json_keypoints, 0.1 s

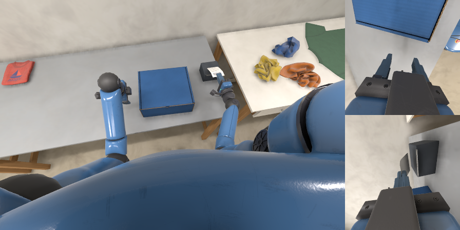R 590 -410 932, 100 -3 -9, -9 0 -100, 0. L 516 149 989, 31 -2 -95, -95 6 -31, 57. Base. Camera 88 -12 1629, 39 -8 -92, -20 -98 0
{"right": {"points": [471.0, -406.9, 943.1, 591.4, -410.3, 942.1, 589.5, -410.2, 921.7]}, "left": {"points": [479.3, 151.4, 1102.6, 479.9, 151.0, 976.6, 552.8, 146.3, 1000.4]}, "base": [0.0, 0.0, 0.000]}

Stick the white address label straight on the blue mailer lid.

{"right": {"points": [464.5, -399.1, 966.0, 585.1, -402.5, 964.8, 582.4, -402.4, 940.8]}, "base": [0.1, 0.0, 0.000]}
